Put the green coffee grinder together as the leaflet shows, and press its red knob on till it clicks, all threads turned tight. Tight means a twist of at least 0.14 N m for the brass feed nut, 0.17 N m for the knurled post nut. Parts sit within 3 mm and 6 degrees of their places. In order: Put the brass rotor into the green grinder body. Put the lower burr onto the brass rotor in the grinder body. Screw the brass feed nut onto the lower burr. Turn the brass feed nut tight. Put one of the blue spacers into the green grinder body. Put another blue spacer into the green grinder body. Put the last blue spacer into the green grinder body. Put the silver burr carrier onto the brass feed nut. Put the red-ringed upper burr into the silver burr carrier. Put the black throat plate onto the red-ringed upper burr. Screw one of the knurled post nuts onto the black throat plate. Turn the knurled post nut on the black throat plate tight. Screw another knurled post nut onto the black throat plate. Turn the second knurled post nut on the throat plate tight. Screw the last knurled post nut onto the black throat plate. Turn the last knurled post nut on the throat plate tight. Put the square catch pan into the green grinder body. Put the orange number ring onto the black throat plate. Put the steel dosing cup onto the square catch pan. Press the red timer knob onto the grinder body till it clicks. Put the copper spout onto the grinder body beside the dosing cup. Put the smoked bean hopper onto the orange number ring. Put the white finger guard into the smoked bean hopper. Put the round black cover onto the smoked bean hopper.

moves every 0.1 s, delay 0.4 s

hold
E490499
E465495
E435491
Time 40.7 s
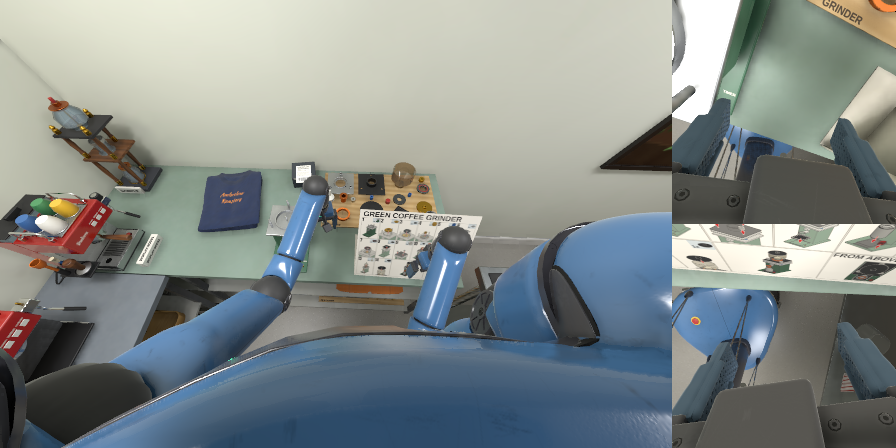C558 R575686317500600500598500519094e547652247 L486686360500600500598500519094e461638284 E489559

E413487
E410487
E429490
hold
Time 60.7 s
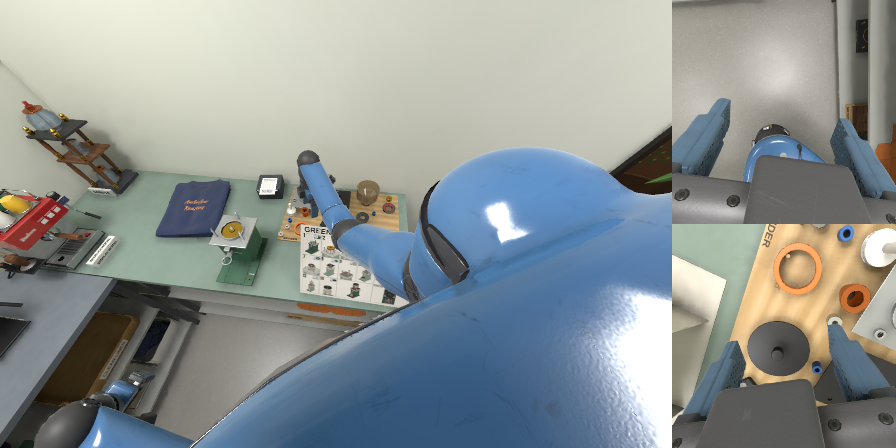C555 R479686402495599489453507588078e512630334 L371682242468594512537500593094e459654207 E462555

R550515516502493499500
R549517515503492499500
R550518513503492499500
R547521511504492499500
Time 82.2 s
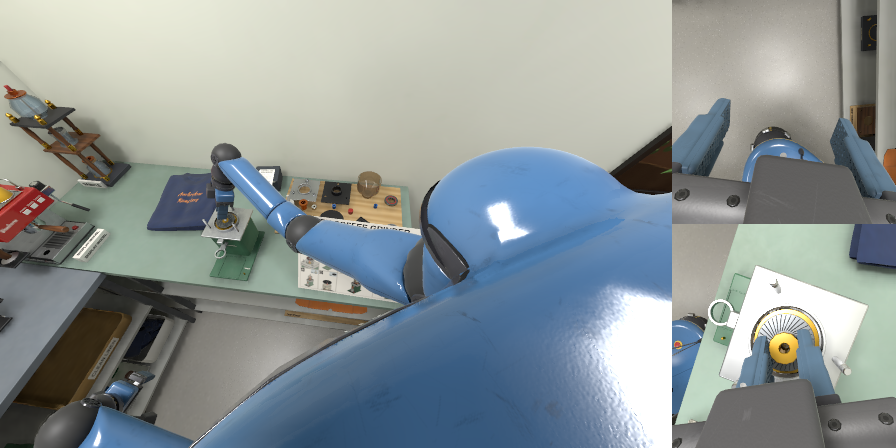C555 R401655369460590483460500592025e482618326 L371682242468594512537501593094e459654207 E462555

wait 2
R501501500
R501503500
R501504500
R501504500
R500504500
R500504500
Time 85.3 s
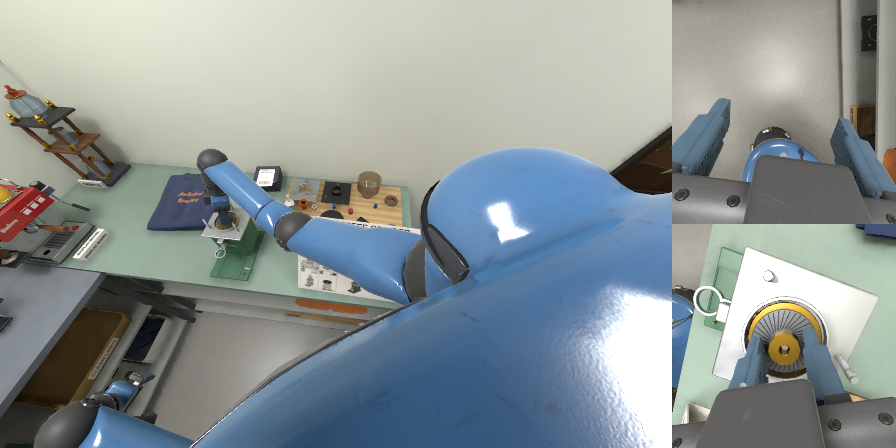C555 R401660369482598492460500592035e474611325 L371682242468594512537501593094e459654207 E462555

R501499500502500496500
hold
hold
hold
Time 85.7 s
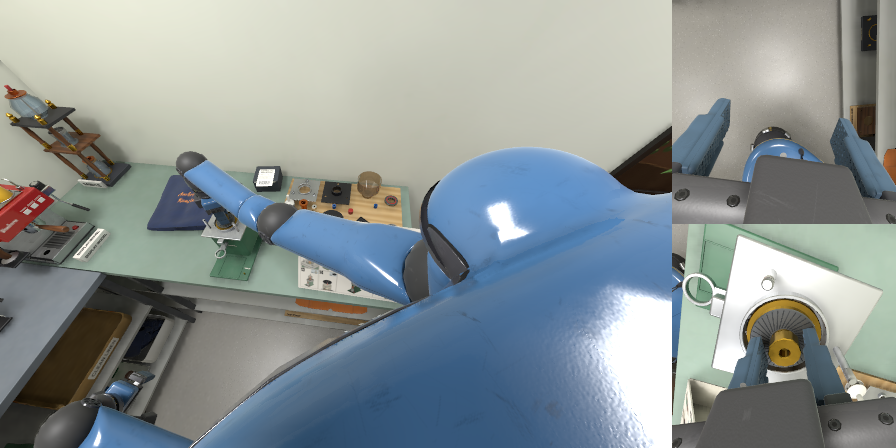C555 R401660369499600499460500592035e468603324 L371682242468594512537501593094e459654207 E462555

R500500500500478500500
R500500500500456500500
R500500500500450500500
R500500500500449500500
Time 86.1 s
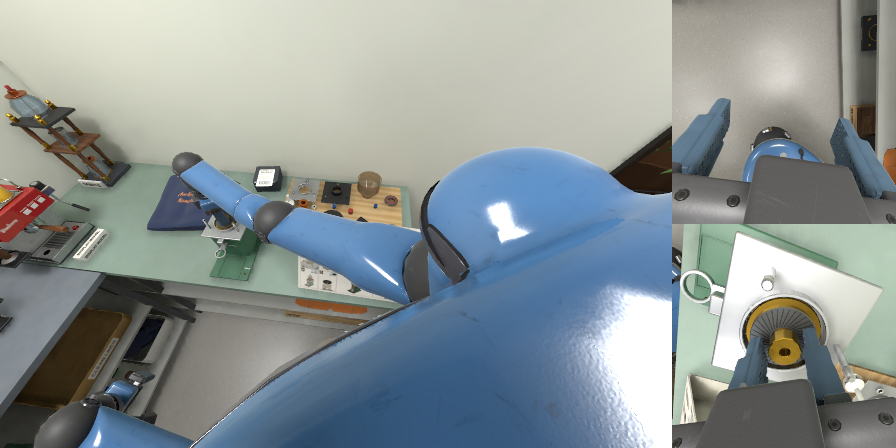C555 R402660369500600500460500592035e467602324 L371682242468594512537501593094e459654207 E462555

R500500500501449500500
R500500500501449500500
R500500499500449500500
R500499500500453500500
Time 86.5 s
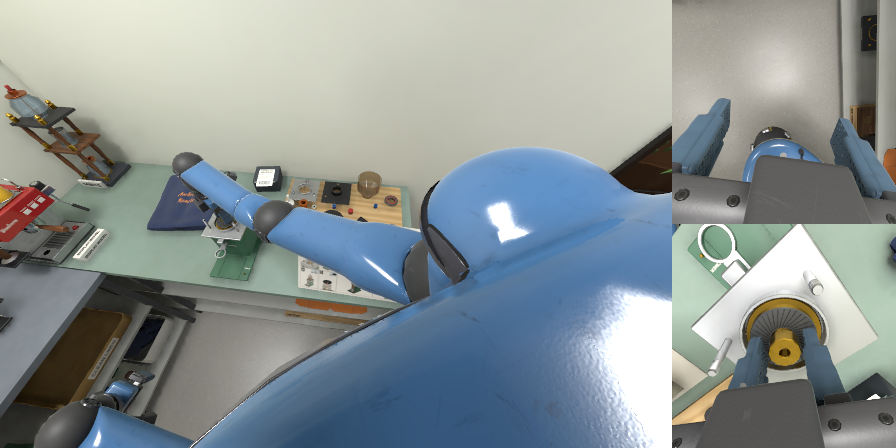C555 R401660370500600500409500543035e467601324 L371682242468594512537501593094e459654207 E462555

R501499500500471500500
R501500500500490500500
R500500500
R500499500500500500483
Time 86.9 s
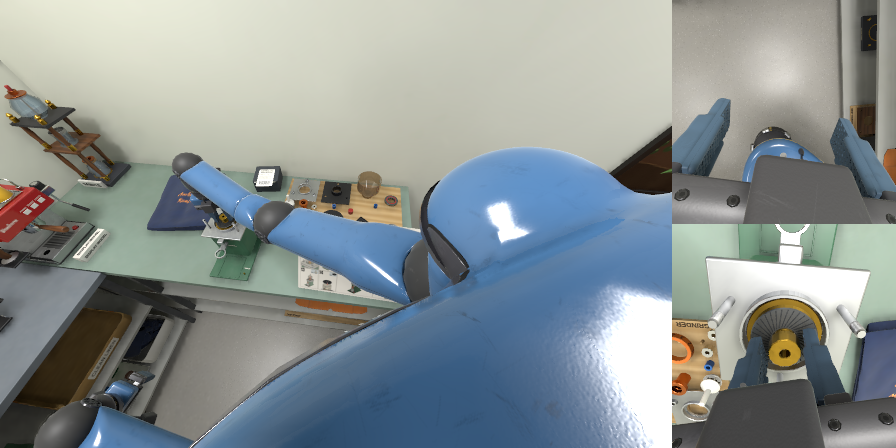C555 R401660369500600500405500469035e467602324 L371682242468594512537501593094e459654207 E462555

hold
hold
hold
R500500500
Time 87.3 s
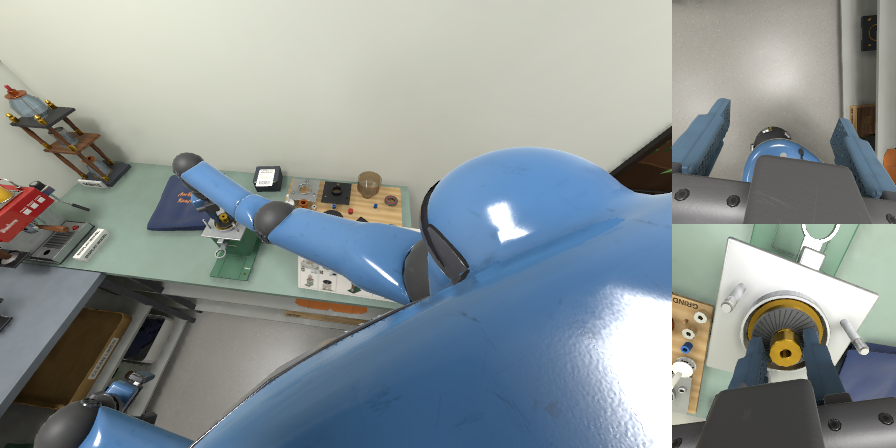C555 R402660369500600500408500460035e467602324 L371682242468594512537501593094e459654207 E462555

hold
R501500500500504500500
R501500500500522500492
R501500500500540500500
